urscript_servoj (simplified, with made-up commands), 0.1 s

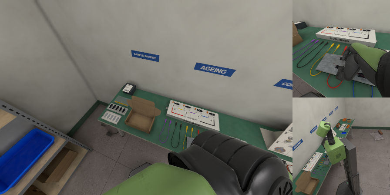R joints -44 42 44 48 95, 82 -505 53, 34 50 -80, 78 -62 -6, 15, tips 17 26 106, 18 68 108, 7 43 72, -10 40 64. Torso joints 907. Base. Camera 118 -34 857, 57 -28 -77, -44 -90 0
servoj([-0.7698, 0.7345, 0.7749, 0.8372, 1.6581])
rq_move(215)
set_thumb([0.017, 0.026, 0.106])
set_index([0.018, 0.068, 0.108])
set_middle([0.007, 0.043, 0.072])
set_ring([-0.010, 0.040, 0.064])
set_torso([0.907])
set_base([0.000, 0.000, 0.0000])

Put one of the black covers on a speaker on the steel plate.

servoj([-0.7838, 0.7434, 0.7890, 0.8434, 1.6717])
set_index([0.018, 0.067, 0.108])
set_middle([0.007, 0.044, 0.074])
set_ring([-0.010, 0.040, 0.065])
set_base([0.000, 0.000, -0.0004])
